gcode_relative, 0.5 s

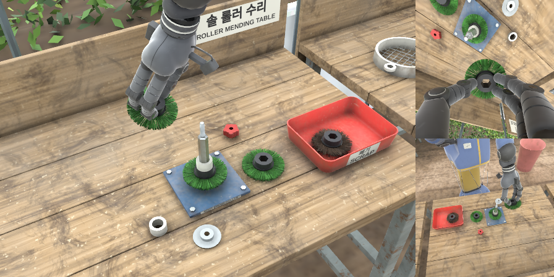R 820 -24 251, 37 10 -92, -27 96 0, 32, tips 0 -27 177, 15 28 178, -15 27 178. Base. Camera 245 347 746, 56 -49 -67, -68 -73 -4

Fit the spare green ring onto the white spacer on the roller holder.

G91 G1 X-42.1 Y-52.5 Z-7.8 A-4.8 B17.3 C-3.8 S17.1
M100 (base) 0.0 -0.2 -0.1
